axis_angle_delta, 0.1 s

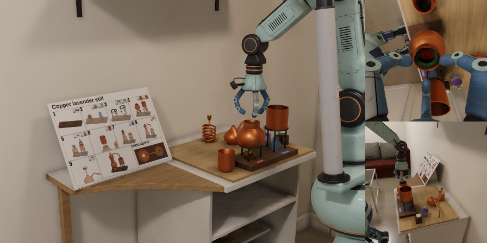R 312 76 199, -2 2 -100, 77 -64 -3, 52, tips 0 -33 135, 30 16 135, -30 17 135. Base. Camera -761 1359 640, 72 -64 -27, -66 -75 0

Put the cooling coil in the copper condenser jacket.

position: 0.0 0.0 0.1; rotation: -0.28 0.96 -0.09 0.1; gripper: 5.2; thumb: 0.0 0.0 -0.1; index: -0.1 0.0 0.0; middle: 0.0 0.0 0.0
base: 0.0 0.0 0.0
